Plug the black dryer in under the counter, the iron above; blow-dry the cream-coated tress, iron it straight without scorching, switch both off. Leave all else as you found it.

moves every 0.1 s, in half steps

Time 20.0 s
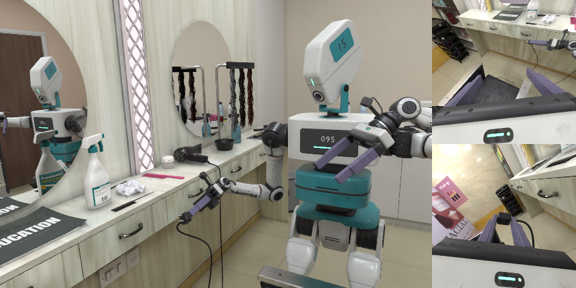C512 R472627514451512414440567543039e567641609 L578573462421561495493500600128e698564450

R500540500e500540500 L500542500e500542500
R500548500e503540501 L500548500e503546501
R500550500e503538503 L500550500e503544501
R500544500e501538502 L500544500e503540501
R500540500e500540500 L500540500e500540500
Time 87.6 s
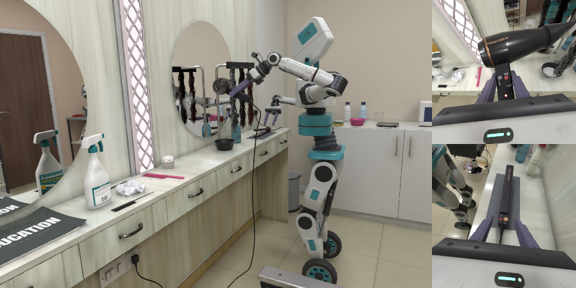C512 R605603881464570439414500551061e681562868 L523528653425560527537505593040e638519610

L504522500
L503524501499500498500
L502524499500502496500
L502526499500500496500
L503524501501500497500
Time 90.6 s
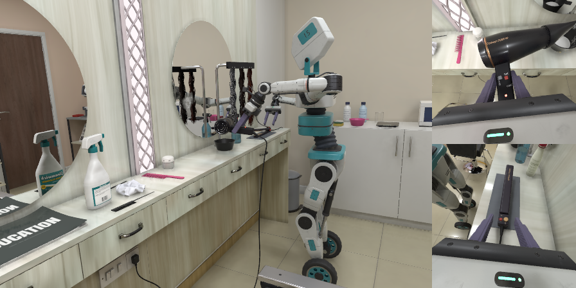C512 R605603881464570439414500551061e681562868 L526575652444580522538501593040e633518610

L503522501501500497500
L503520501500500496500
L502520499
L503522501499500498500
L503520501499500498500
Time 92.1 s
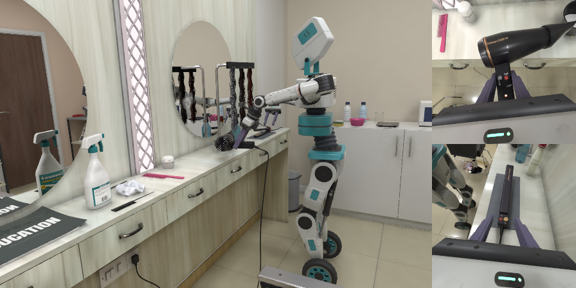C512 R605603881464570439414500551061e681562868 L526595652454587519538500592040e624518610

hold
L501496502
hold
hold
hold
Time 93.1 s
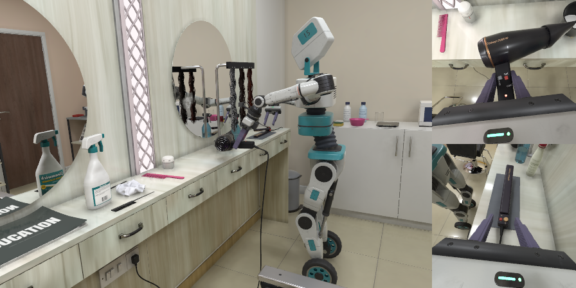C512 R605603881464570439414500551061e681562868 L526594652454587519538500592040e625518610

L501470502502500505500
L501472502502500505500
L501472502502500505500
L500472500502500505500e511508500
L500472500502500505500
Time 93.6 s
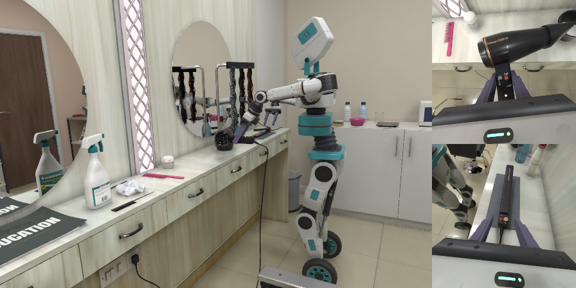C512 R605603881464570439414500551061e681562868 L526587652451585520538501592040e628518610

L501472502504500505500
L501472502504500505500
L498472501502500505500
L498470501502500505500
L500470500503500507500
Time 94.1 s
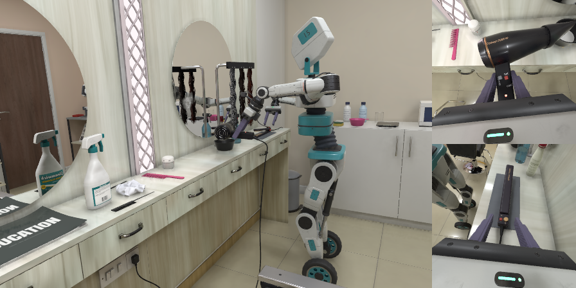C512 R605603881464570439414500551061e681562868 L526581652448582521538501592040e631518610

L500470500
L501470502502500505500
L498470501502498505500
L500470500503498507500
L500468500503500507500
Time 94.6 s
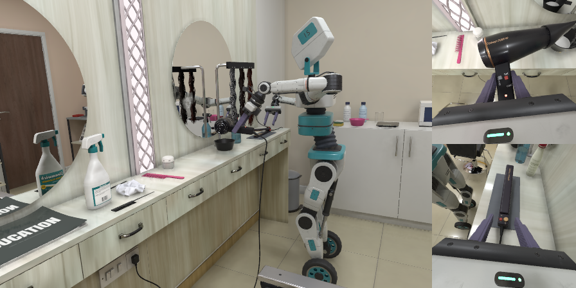C512 R605603881464570439414500551061e681562868 L526573652444580522537501593040e634518610

L501470502
L499470503502500505500
L498468501503500507500
L500468500503500507500
L500468500502500505500
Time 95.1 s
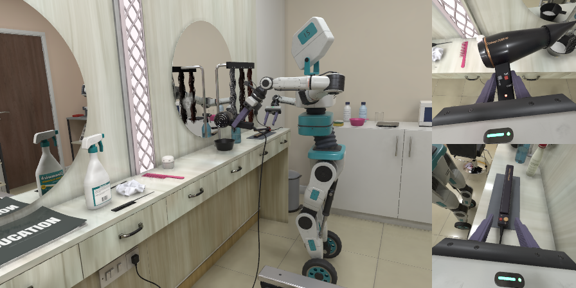C512 R605603881464570439414500551061e681562868 L525566652440577523538502593040e636518610

L499468503502500505500
L498468501502500505500e504506500
L500468500503500507500e504512500
L501468502503500507500
L501466502503500507500
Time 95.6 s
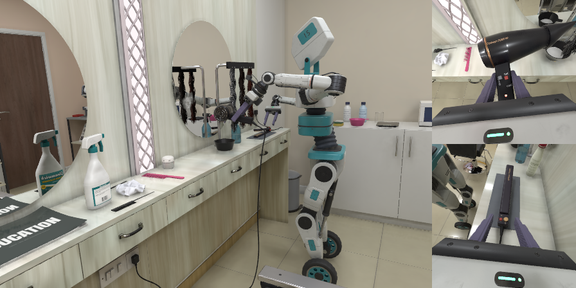C512 R605603881464570439414500551061e681562868 L525558652437574524538503593040e637519610

L498466501502500505500
L498468501502500505500
L498468501503500507500
L500466500
L500466500502500505500
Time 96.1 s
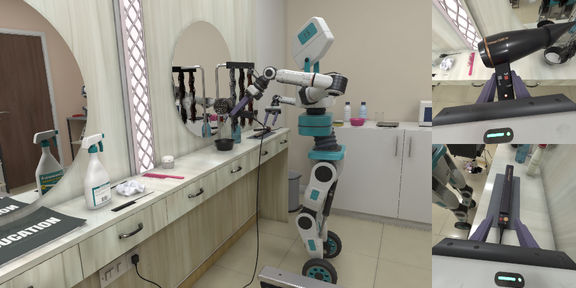C512 R605603881464570439414500551061e681562868 L525550652434571524538503593040e638519610

L499468503503500507500
L499466503503500507500
L500466500503500507500
L500466500
L498466501503498507500
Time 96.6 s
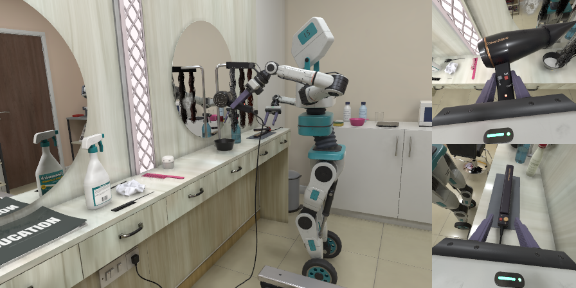C512 R605603881464570439414500551061e681562868 L524542652430567525538504593040e638519610

L499468503
L501468502503500507500
L500468500
L500468500503500507500
L498468501
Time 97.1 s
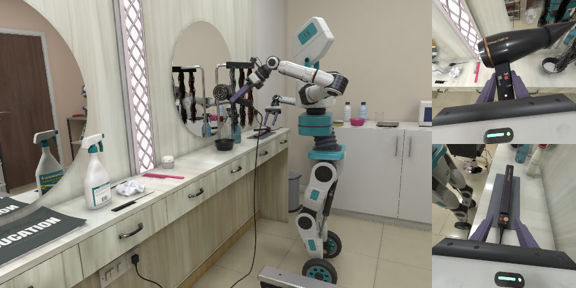C512 R605603881464570439414500551061e681562868 L524534653427564526537505593040e638519610

L498466501503500507500
L499468503
L501468502503500507500e493508499
L500470500
L497468499503500507500
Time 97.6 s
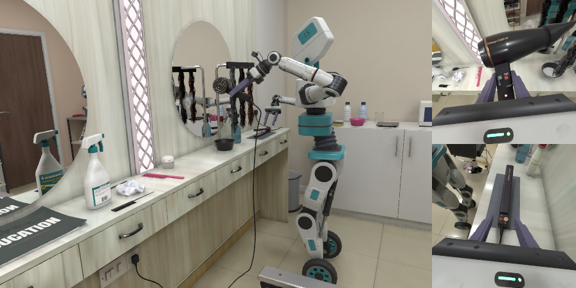C512 R605603881464570439414500551061e681562868 L523526653425560527537505593040e637520610

L498470501503500507500
L501470502
L501470502502500505500
L499470503502500505500
L498470501503500507500
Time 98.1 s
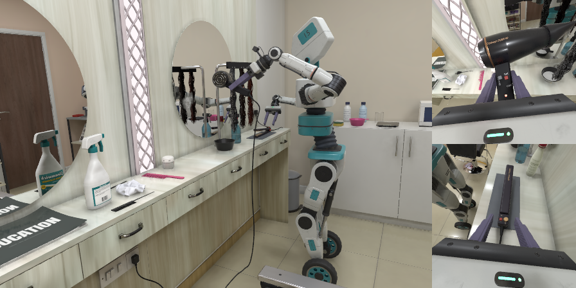C512 R605603881464570439414500551061e681562868 L523519653422557527537506593040e635519610

L500470500
L500470500502500505500
L501472502502500505500
L499472503503500507500
L498470501
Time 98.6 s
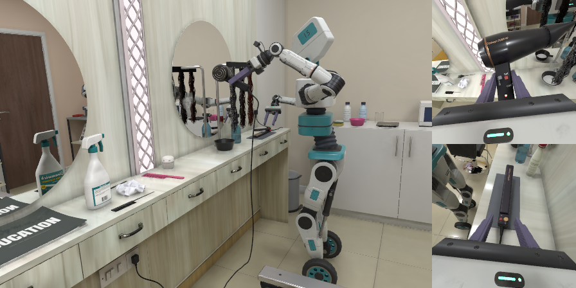C512 R605603881464570439414500551061e681562868 L522512653420553528537507593040e634519610

L500470500504500505500
L501472502504500505500
L500472500503500507500
L500472500
L498472501502498505500
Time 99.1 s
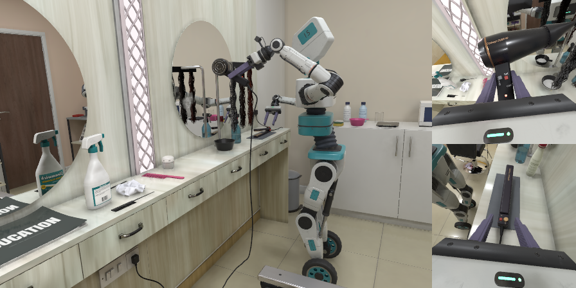C512 R605603881464570439414500551061e681562868 L522505653418550529537507593040e632518610

L499482503
L501492502502500504500
hold
hold
hold
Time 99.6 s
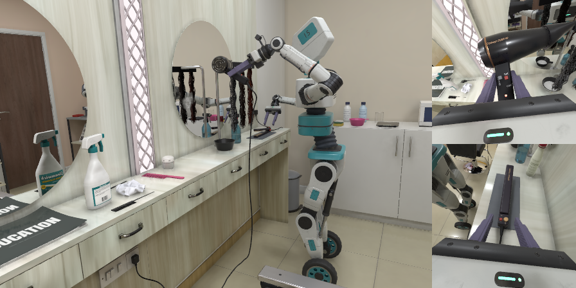C512 R605603881464570439414500551061e681562868 L522503653417548528536507593040e631517610

L503508501502500499500
L504518500501500497500
L504520498501500497500
L502520499501500497500
L503522501500500496500
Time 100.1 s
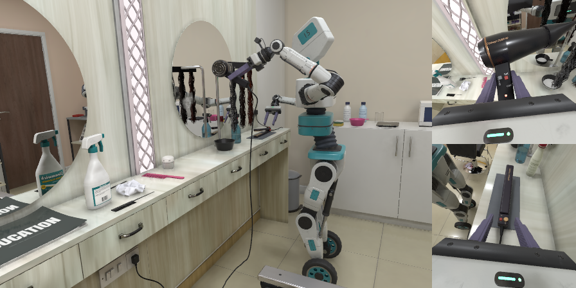C512 R605603881464570439414500551061e681562868 L522508653419551528536506593040e633518610

L503520501
L504522500499500498500
L504520500499500498500
L503522501500500496500
L502522499
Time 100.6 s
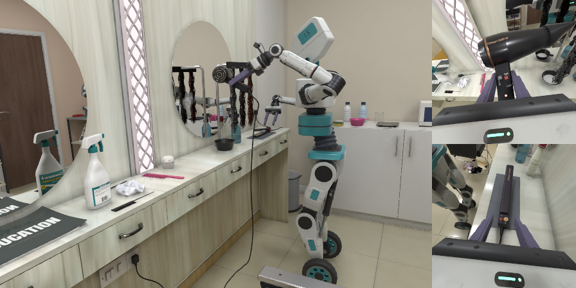C512 R605603881464570439414500551061e681562868 L523515653421554527536506593040e635519610

L504522498501500497500
L504520500501500497500
L503522503500500496500
L503522501500500496500
L504524498
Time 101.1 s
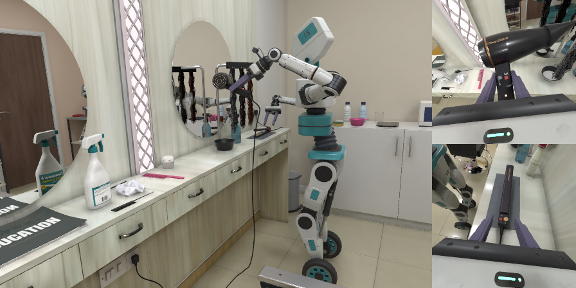C512 R605603881464570439414500551061e681562868 L523522653423558527537505593040e636519610

L504522500501500497500
L504522500500500496500
L503524501
L502526499499500498500
L504524498498500496500
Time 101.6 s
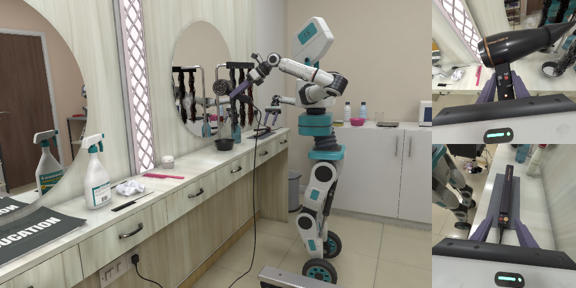C512 R605603881464570439414500551061e681562868 L523530653425561526537505593040e638519610

L503524501500500496500e497506499
L503524501501500497500
L503524501501500497500
L504522500501500497500
L503524501500500496500
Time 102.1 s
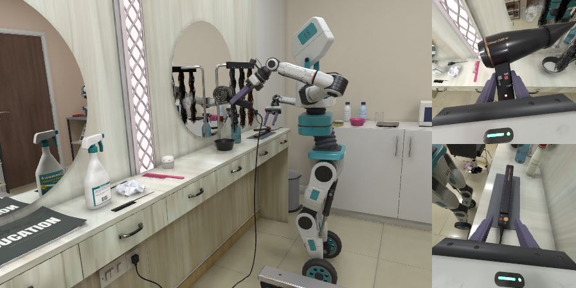C512 R605603881464570439414500551061e681562868 L524538653428565526537504593040e638520610

L503526501500500496500
L503526501500500496500
L504526498
L504526498501500497500
L503524501500500496500
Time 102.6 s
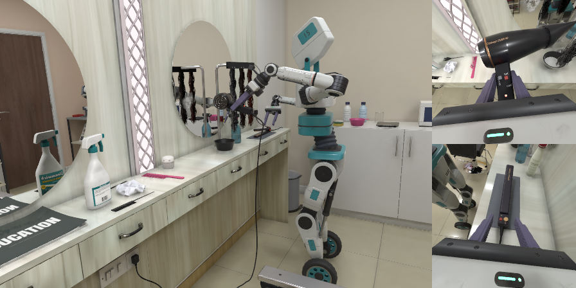C512 R605603881464570439414500551061e681562868 L524546652431568525537503593040e639520610

L503526501500500496500
L503526501500500496500
L503524501
L503524501499502498500
L504524500498500496500
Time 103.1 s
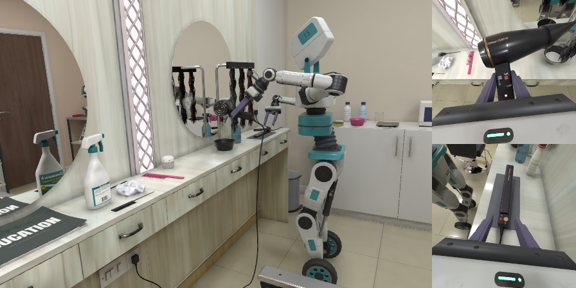C512 R605603881464570439414500551061e681562868 L525554652435572524538503593040e638519610

L504526500500500496500
L503526501500500496500
L502524499501500497500
L502524499501500497500
L503524501500500496500
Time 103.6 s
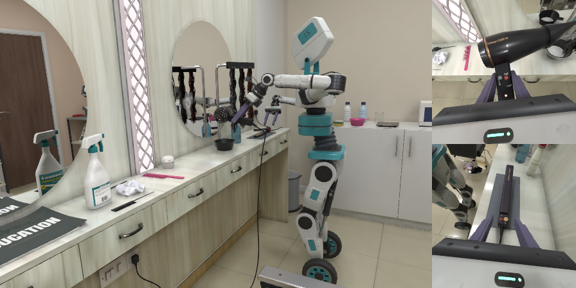C512 R605603881464570439414500551061e681562868 L525562652438575523538502593040e637518610

L503524501500500496500e489504500
L503524501501500497500e496506500
L502522499501500497500e496504500
L503522501501500497500
L503524501501500497500
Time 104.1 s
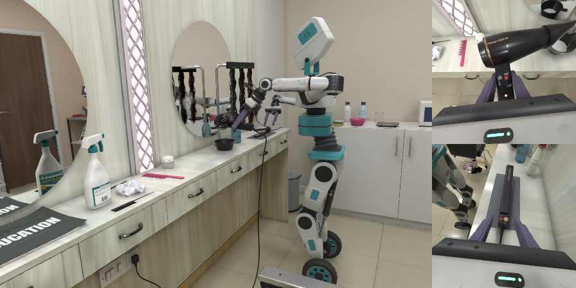C512 R605603881464570439414500551061e681562868 L525569652442578522538501593040e635519610

L503524501501500497500
L503522501499500498500
L503522501498500496500
L503522501500500496500
L502522499501500497500
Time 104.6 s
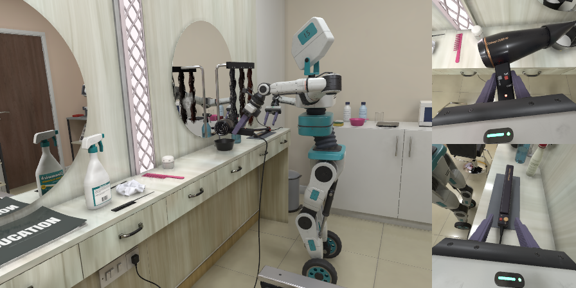C512 R605603881464570439414500551061e681562868 L526577652446581521538501593040e632518610

L502522499501500497500
L503520501501500497500
L501520502501500497500
L503520501501500497500
L502520499499500498500
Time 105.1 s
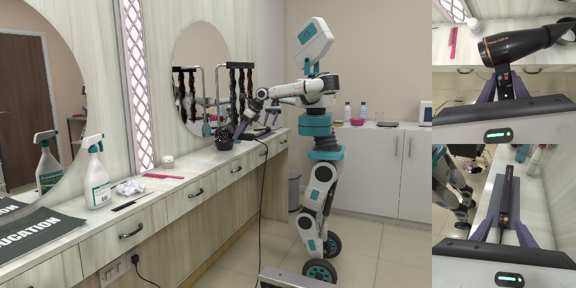C512 R605603881464570439414500551061e681562868 L526584652449583521538500593040e630518610

L502520499499500498500
L503520501501500497500
L501520502501500497500
L501520502501500497500
L503520501501500497500
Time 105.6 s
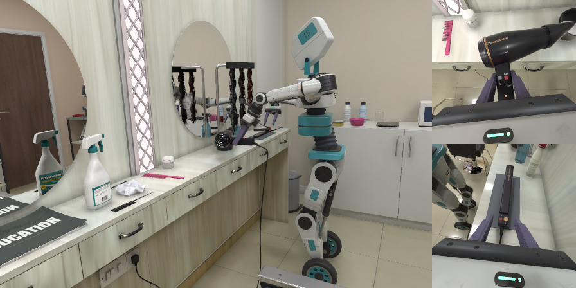C512 R605603881464570439414500551061e681562868 L526591652452585520538500593040e626518610

L503520501501500497500
L503518501501500497500
L500510500
L500500500500500500500
hold
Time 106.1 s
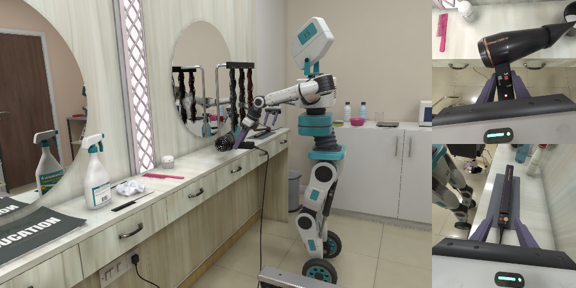C512 R605603881464570439414500551061e681562868 L526595652454587519538499593040e624518610

hold
hold
hold
hold
hold
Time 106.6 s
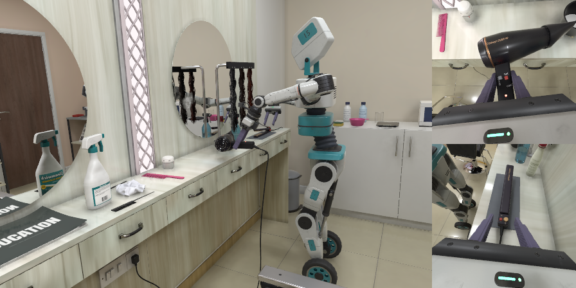C512 R605603881464570439414500551061e681562868 L526595652454587519538500593040e624518610

hold
L500484500502500504500
L500474500502500505500e511506500
L501470502502500505500
L501474502502500505500
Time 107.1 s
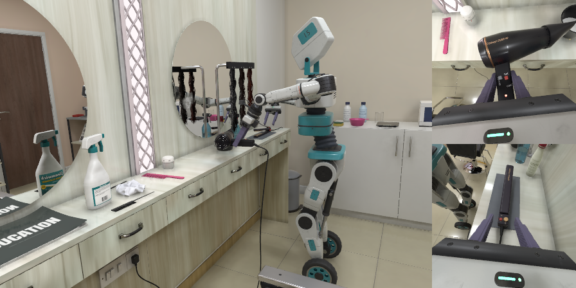C512 R605603881464570439414500551061e681562868 L526591652453586519538500592040e626519610

L500472500504500505500
L501472502504500505500
L500472500502500505500
L498472501502500505500
L499470503502500505500
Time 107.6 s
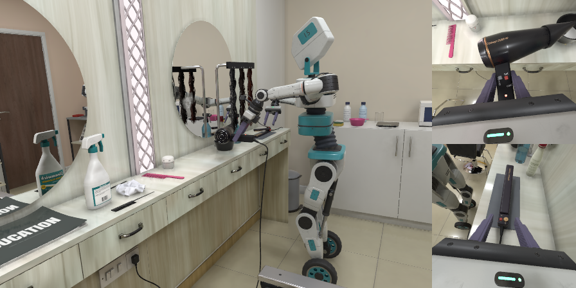C512 R605603881464570439414500551061e681562868 L526585652449584521538500592040e629518610

L501470502502500505500
L500470500503500507500
L500472500
L501472502502500505500
L498470501502500505500
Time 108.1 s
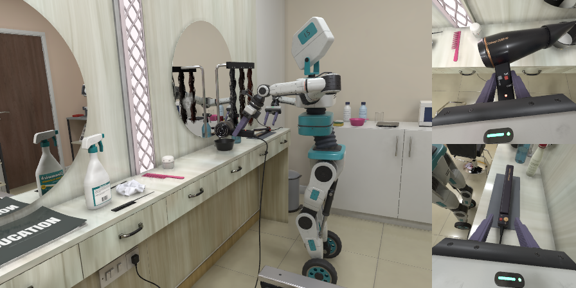C512 R605603881464570439414500551061e681562868 L526578652446581521538501592040e632518610

L498468501502500505500
L500470500502500505500
L500470500503500507500
L500468500503498507500
L499468503502498505500e506508499
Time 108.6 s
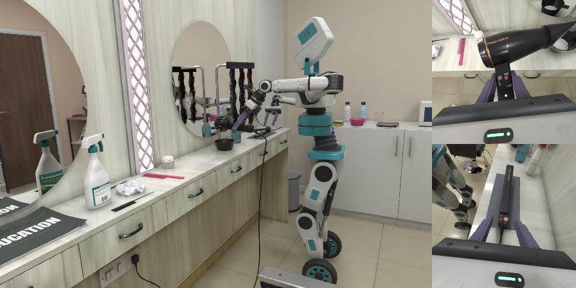C512 R605603881464570439414500551061e681562868 L526570652442578522538502593040e635518610

L499470503502500505500
L500470500503502507500
L500468500
L500466500502498505500
L498468501503498507500
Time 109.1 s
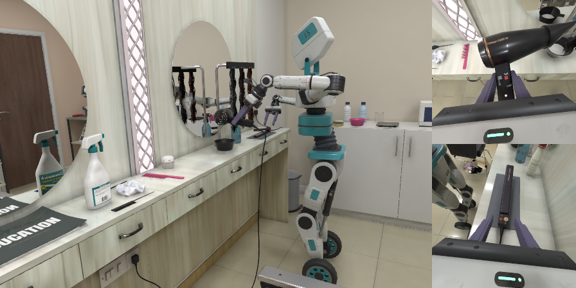C512 R605603881464570439414500551061e681562868 L525563652439576523538502593040e636519610

L500468500503500507500
L501466502
L499468503502500505500
L499468503503500507500
L500466500503500507500
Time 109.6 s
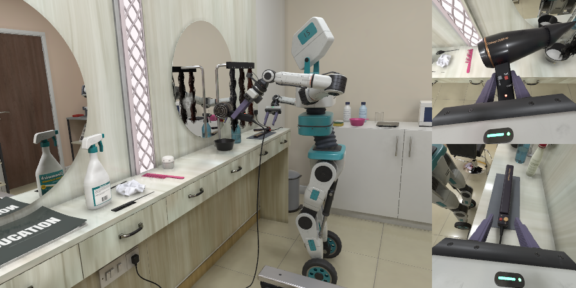C512 R605603881464570439414500551061e681562868 L525555653435573524538503593040e638519610

L500466500503500507500
L498468501
L498466501502500505500
L498466501503500507500
L500466500503500507500
